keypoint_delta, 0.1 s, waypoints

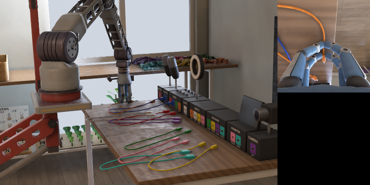R -90 511 2312, 0 100 0, -28 0 96, 0, tips 19 -4 144, 18 5 144, -18 10 146, -18 -11 146. Base. Camera 527, -1 20 98, 100 3 0

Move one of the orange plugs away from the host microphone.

R501499499498501502498501502t500490501i500508501m500503500r500498500 B500500499
